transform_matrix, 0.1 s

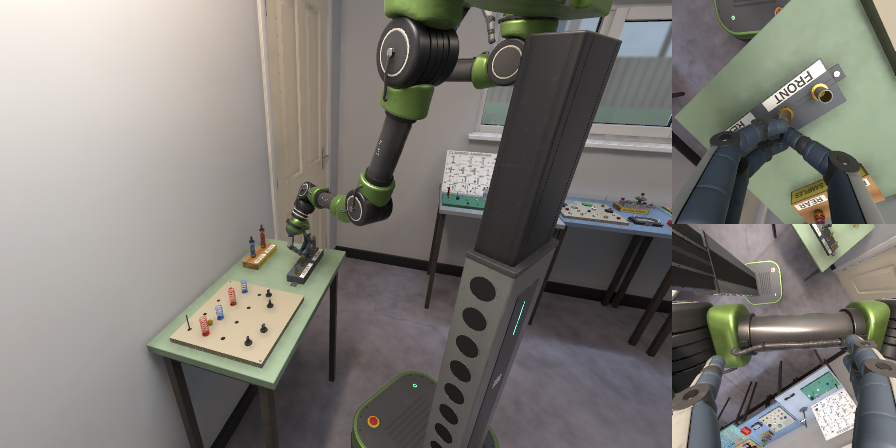R 246 -234 1642, 0 0 -100, 100 0 0, 126, tips 0 -75 146, 12 74 147, -12 74 147. L 534 212 912, -1 -10 -99, 14 98 -10, 0, tips 0 7 144, 12 -4 142, -12 -1 145. Base. Camera -365 775 1537, 70 -57 -43, -63 -78 2
right matrix: 0.000 1.000 0.000 0.246 1.000 0.000 0.002 -0.234 0.002 0.000 -1.000 1.642; gripper: 0.126; thumb: 0.000 -0.075 0.146; index: 0.012 0.074 0.147; middle: -0.012 0.074 0.147
left matrix: -0.990 0.139 -0.011 0.534 0.140 0.985 -0.103 0.212 -0.003 -0.104 -0.995 0.912; gripper: 0.000; thumb: 0.000 0.007 0.144; index: 0.012 -0.004 0.142; middle: -0.012 -0.001 0.145
base: 0.000 0.000 0.000

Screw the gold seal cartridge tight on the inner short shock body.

right matrix: 0.001 1.000 -0.001 0.249 1.000 -0.001 0.000 -0.233 0.000 -0.001 -1.000 1.642
left matrix: -0.983 0.184 -0.020 0.530 0.185 0.977 -0.106 0.211 0.000 -0.108 -0.994 0.895; thumb: 0.000 -0.003 0.140; index: 0.012 0.002 0.143; middle: -0.012 0.004 0.143
